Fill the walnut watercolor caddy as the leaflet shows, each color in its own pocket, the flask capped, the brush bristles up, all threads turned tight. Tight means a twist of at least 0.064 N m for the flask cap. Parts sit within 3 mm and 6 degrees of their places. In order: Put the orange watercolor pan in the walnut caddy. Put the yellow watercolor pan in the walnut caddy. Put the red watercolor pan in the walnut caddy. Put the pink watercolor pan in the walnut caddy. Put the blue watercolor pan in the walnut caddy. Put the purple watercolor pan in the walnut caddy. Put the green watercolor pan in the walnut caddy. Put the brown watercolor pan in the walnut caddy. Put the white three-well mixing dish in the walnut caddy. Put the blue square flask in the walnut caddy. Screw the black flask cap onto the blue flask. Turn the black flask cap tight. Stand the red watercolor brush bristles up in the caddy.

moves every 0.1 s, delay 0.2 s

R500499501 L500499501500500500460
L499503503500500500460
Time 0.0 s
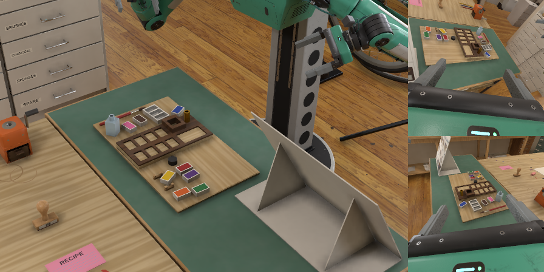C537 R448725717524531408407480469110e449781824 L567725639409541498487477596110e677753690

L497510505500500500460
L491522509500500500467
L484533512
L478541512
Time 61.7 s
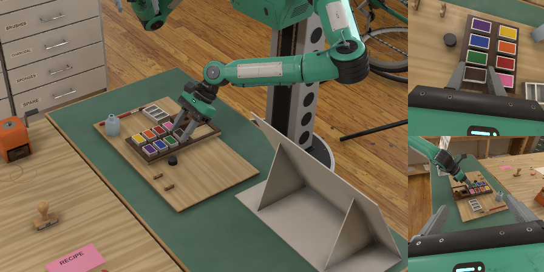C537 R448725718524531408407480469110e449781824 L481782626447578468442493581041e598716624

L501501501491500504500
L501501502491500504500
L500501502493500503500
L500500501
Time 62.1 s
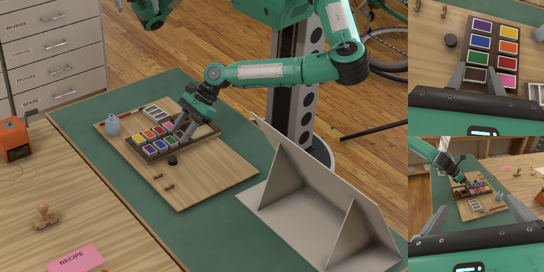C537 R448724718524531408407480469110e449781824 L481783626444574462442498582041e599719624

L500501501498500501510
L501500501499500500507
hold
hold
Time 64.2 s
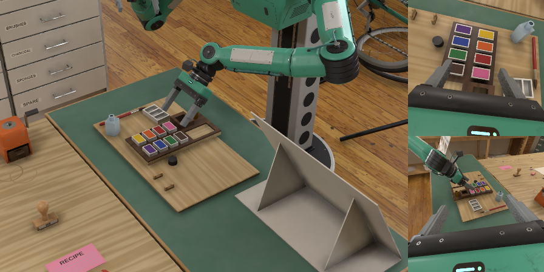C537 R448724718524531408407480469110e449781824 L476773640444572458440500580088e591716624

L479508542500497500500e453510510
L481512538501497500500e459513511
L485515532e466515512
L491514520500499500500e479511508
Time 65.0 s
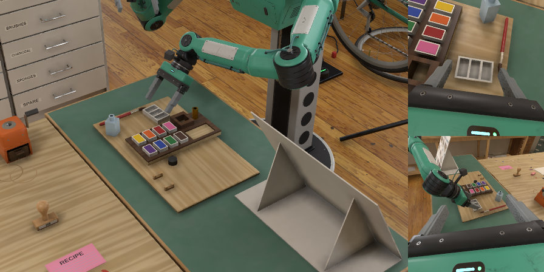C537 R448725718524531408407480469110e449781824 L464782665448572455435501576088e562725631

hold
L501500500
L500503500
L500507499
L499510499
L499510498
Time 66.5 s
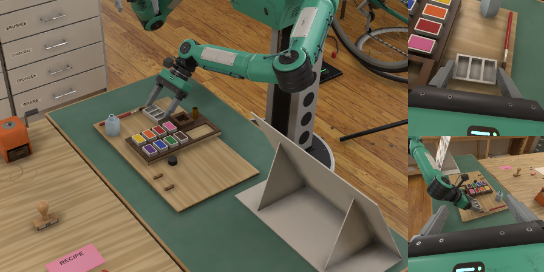C537 R447725718524531408407480469110e449781824 L463787664448572455435501576079e563728631

L507469495500490500500e496485498
L514468488501481500500e494485499
L521470483501473501500
L526479480501469501500
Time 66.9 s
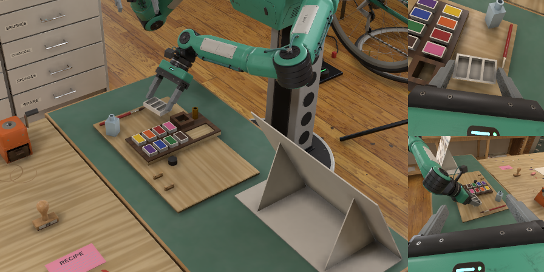C537 R448724718524531408407480469110e449781824 L466775661455573448425500566079e561723631

L528489479502467500500e493486500
L529497479502467500500e490473500
L529498479501466500500e490468500
L530500480501466500500e493470500
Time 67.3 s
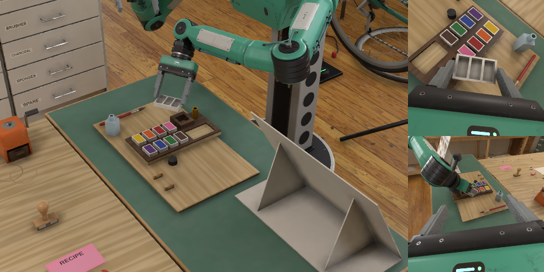C537 R448725718524531408407480469110e449781824 L475770653477574436405498531079e560721631

L529501480501467501500e493469501
Re500499499 L529505481501467501500e495472502
L529509482502467500500e496478502
L526513485502469500500e496490502
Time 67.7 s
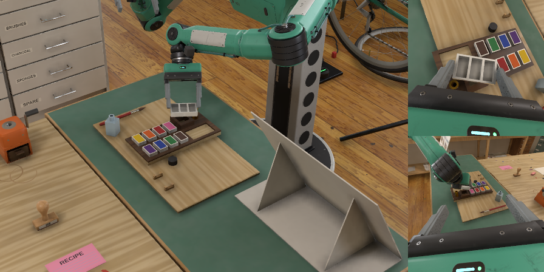C537 R447724718524531408407480469110e449781824 L487770644508574433401497485079e557707631

L521515488501473501500e496493502
L514514493501483501500e496498502
L507510497501492500500
L503504500500497500500
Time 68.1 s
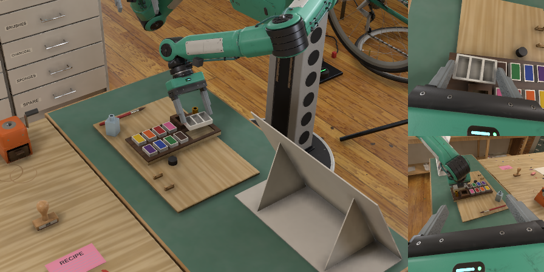C537 R447725718524531408407480469110e449782824 L497777638534576444417496444079e556701631

hold
hold
hold
L501501500
L501503500
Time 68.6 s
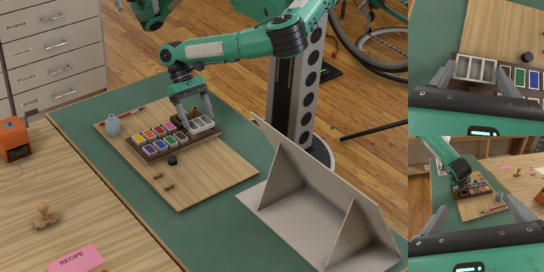C537 R448724718524531408407480469110e448782824 L497778638536576445419496442079e556701631

L501505500
L501505500
L501505500500500501500
L501504500
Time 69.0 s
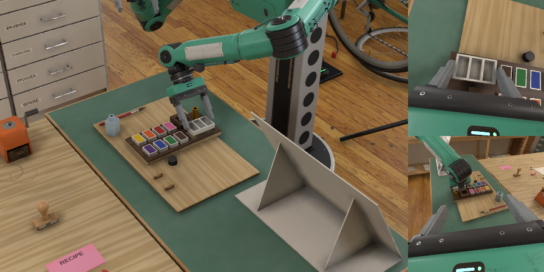C537 R448725718524531408407480469110e448782824 L497780638536576445419497442079e556703631

L502502500500500500500
L503500501500500498500
L502501501499500496500
L500502501498500496500
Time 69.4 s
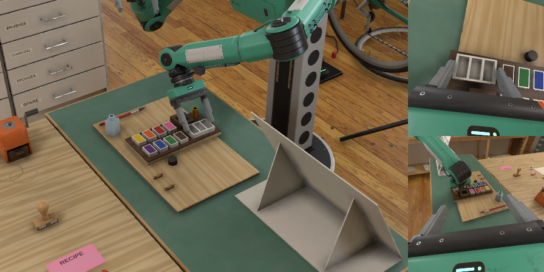C537 R448725718524531408407480469110e448782824 L498782637536576446419497442079e556704631

L500502501498500496500
L500501501
L500501501499500499500
L501500500499500500510
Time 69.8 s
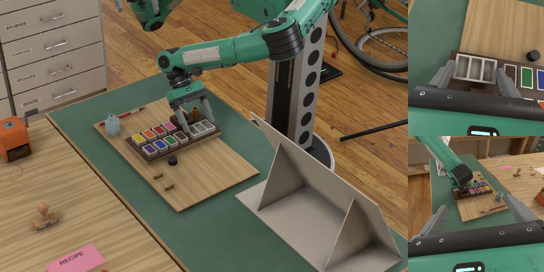C537 R447725718524531408407480469110e448782824 L498783638540573444419500442079e553704632

L501500500500500500507
hold
hold
hold
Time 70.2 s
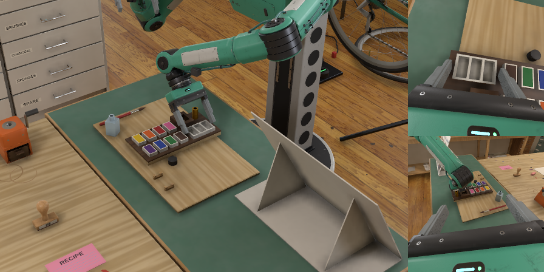C537 R448725718524531408407480469110e448782824 L497783638540572444419500442086e552705633

hold
L500493502
L497487503500502500500
L486481504499506500500
L474479505499512500464
L460482505499517500500
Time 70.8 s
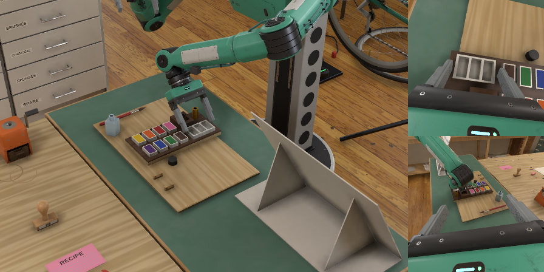C537 R448725718524531408407480469110e448782824 L496780638539572443417500444086e551702633

L450489504499521500500
L445493504499523500500
L445494505499523500500
L444495505499523500500e474496518
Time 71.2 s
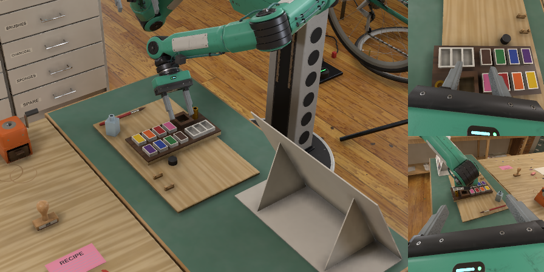C537 R447725718524531408407480469110e448782824 L478774640524571434406500466050e541699639

L444495505499524500500e476495518
L444495506499524501500
L445496506499524501500
L449498505499522501500
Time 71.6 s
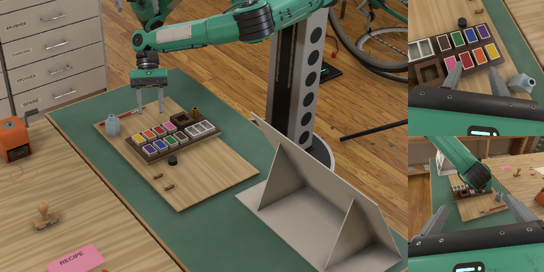C537 R447725718524531408407480469110e449782824 L455772642502570429400501499050e531697647

L457500504499520500500
L472502503499514501500
L486502502500508501500
L496502500500504501500
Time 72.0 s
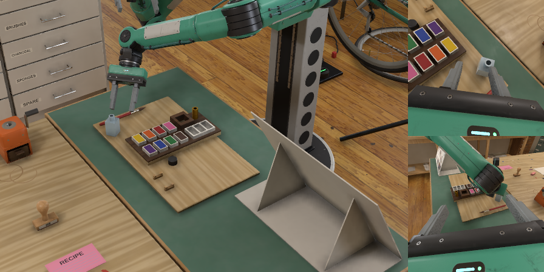C537 R447725718524531408407480469110e449781824 L435772644481570431404502528050e526698652

hold
hold
hold
hold
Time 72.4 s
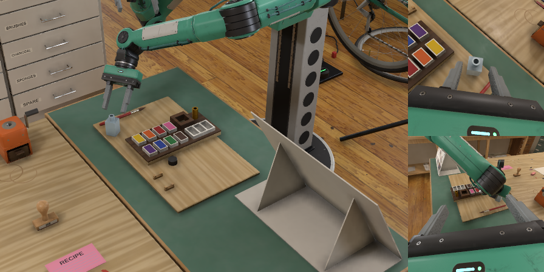C537 R447725718524531408407480469110e449781824 L432773645477569432405501532050e526699652

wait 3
L501504496
L500509492
L499514490
L498515489
L498514491
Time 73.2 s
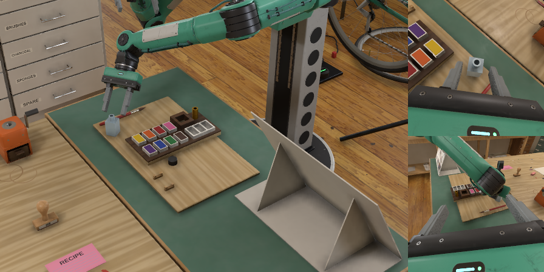C537 R447725718524531408407480469110e449781824 L432775643477569432405501532050e526701652

L499511492
L500507495
L500504497
hold
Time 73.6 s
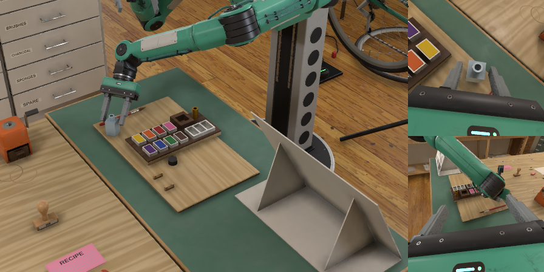C537 R447725718524531408407480469110e449781824 L431781639477569432405501532050e525705652

L501500500
L502499500500500500472
hold
hold
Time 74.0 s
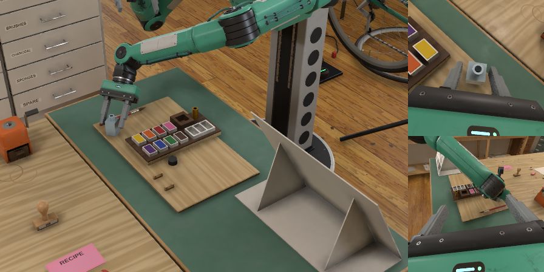C537 R447725718524531408407480469110e449781824 L430782638477569432405501532050e525705652

L501499500
L501498500
L501493501
L504487501500501500500e503490498
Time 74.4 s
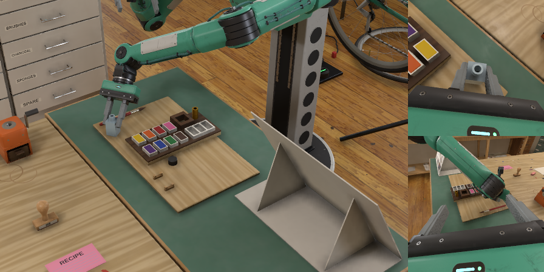C537 R447725718524531408407480469110e449781824 L431782638477569432405501532032e525705652

L511481502501504500500
L521478502502508500500
L532481503503511501500
L541486505503514501500
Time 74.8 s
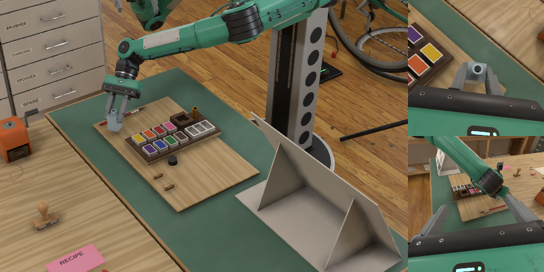C537 R447725718524531408407480469110e449781824 L433777639475570433407501536032e527701650

L546491507503515500500
L547493507504515500500e550485474
L546494506504515500500
L547494507504515500500
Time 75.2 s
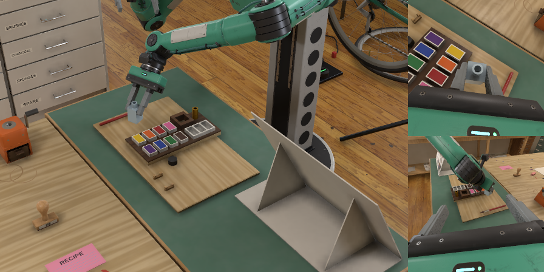C537 R448725718524531408407480469110e449781824 L452771641460573444417498556032e550692635

L548494507503515500500
L547495507503515501500e556495486
L542498507503514500500
L536501507503513500500
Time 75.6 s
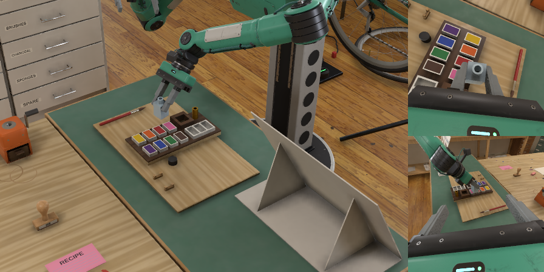C537 R448725718524531408407480469110e449781824 L469769644450575456429495570032e568690628

L524503505503509500500
L513504502
hold
L501501501500501500500
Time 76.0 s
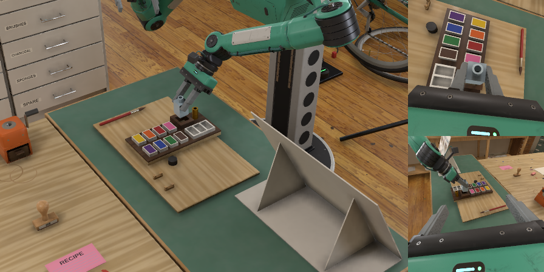C537 R448724718524531408407480469110e449781824 L482770646444576467441491580032e588690625

hold
L501499501
hold
hold
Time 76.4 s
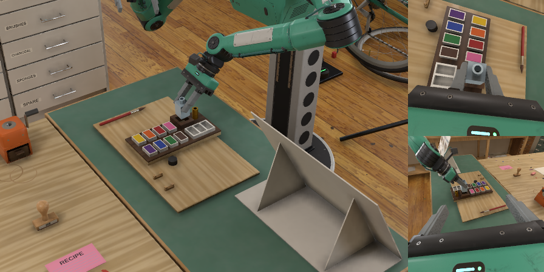C537 R448724718524531408407480469110e449781824 L482771646444576468442491581032e589690625

L500499502
hold
hold
L500499501
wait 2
L500500501
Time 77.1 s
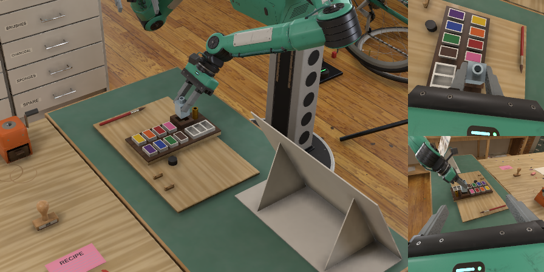C537 R448725718524531408407480469110e449781824 L482771646444576468442491581032e588690625

L500502501
L500504501
L501505501e494500501
L501505500e494500501
L500503499e497502500
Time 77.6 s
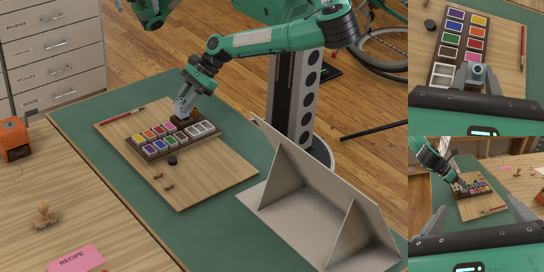C537 R448725718524531408407480469110e449781824 L482772646444576468442491581032e587691625

hold
L501501499496499500500
L501501501492499501500
L501501504491500501500
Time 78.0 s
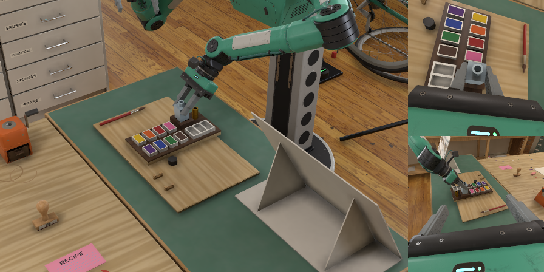C537 R448725718524531408407480469110e449781824 L482774646444576468442491581032e586691625

L501502504492500501500
L501503503495500501500
L501505501
L501505501
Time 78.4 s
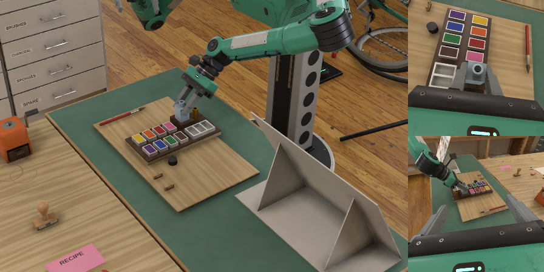C537 R448725718524531408407480469110e449781824 L482775647443571459441500581032e583694625

L501505501
L500505501
L500505501
L500504501
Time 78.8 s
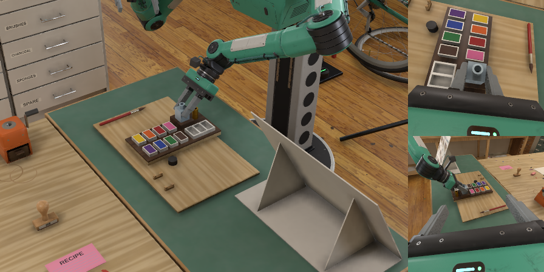C537 R448725718524531408407480469110e449781824 L482777647443570458441500581032e582696624

L501502501
L501501501500500500510
L501500501500500500507
hold
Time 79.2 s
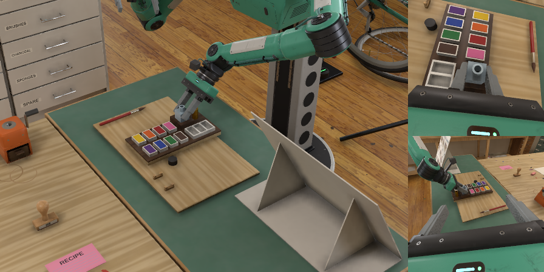C537 R448725718524531408407480469110e449781824 L482779647443570458441500581032e582697624

hold
hold
hold
L502493502e499494501
L504486503e502488501
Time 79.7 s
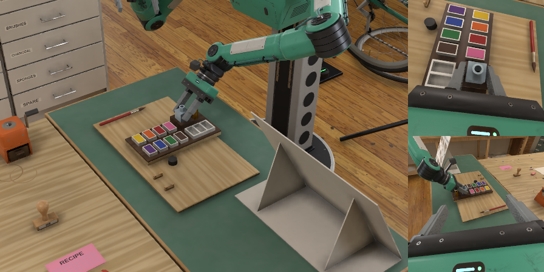C537 R448725718524531408407480469110e449781824 L482779647443571458441500581039e582697624

L507477505
L509470506
L510468504502497499500
L509472498505493498505e508481503
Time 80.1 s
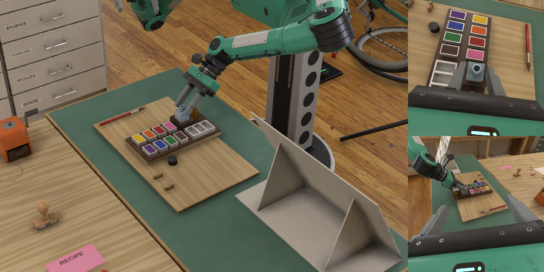C537 R448725718524531408407480469110e449781824 L484771648443570458441500581039e585691625

L504484485511486496500e503484503
L500497472516478494500e496491502
L495510462519474493500e488500501
L493518457520472492500
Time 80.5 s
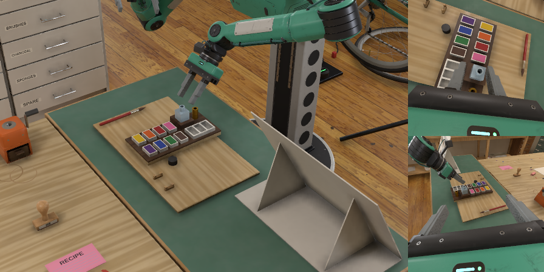C537 R448724718524531408407480469110e449781824 L486764644452577459430495571039e588686625

L493521456520472492500
L492520457520472492500
L492520457520472492500
L491520458520472492500
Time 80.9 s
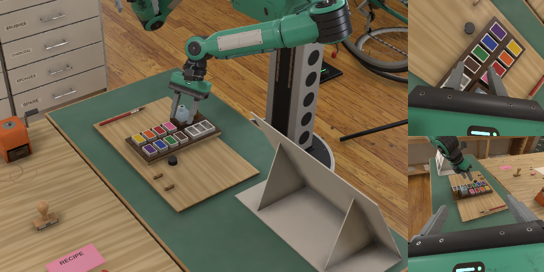C537 R447725718524531408407480469110e449781824 L483771626477592469407489535044e583688626

L492520462519473493500
L493519468517476494500
L496514479512484496500
L499508490506491498500
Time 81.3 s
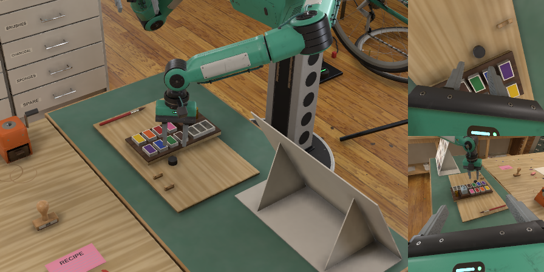C537 R447725718524531408407480469110e449781824 L479780610497600491400496494044e571696627

L500502497
L500500500500499500500
hold
L501499500
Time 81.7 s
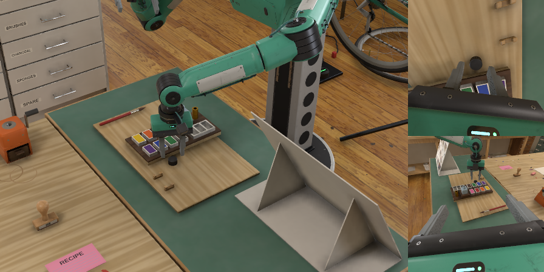C537 R448724718524531408407480469110e449781824 L478783605500600500402500482044e565702628

hold
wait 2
L501499500
hold
hold
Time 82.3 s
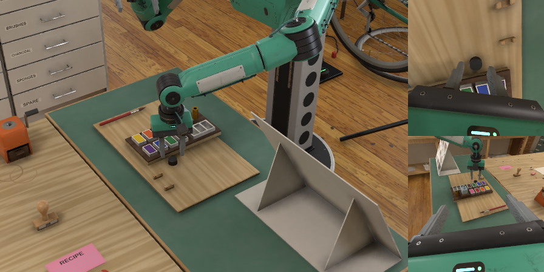C537 R448725718524531408407480469110e449781824 L478783605500600500402500482044e565702628

hold
L501503501
L501508502
L501511502
L501511501
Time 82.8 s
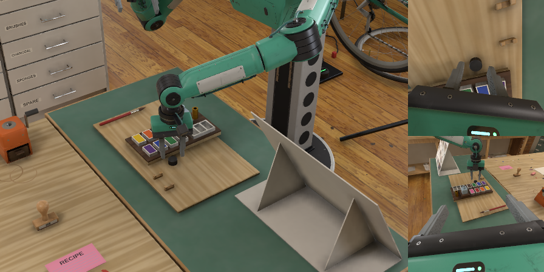C537 R448725718524531408407480469110e449781824 L478785605500600500402500482044e565703628

L501508500
L501506501
hold
hold
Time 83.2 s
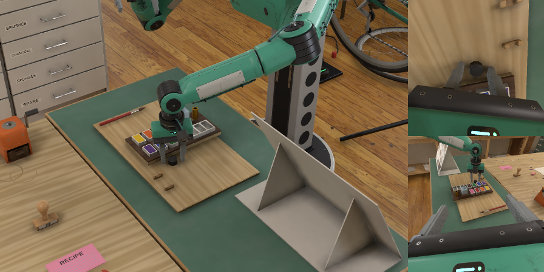C537 R448725718524531408407480469110e449781824 L478789605500600500402500482044e564705628

hold
L501499500500500500472
hold
L500499501
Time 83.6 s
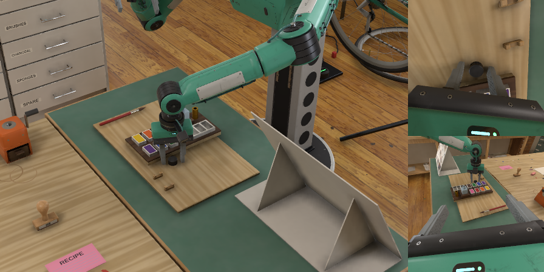C537 R448725718524531408407480469110e449781824 L478789605500600500402500482041e564705628

hold
L501495501
L501489501
L502480505499500501500e502488499
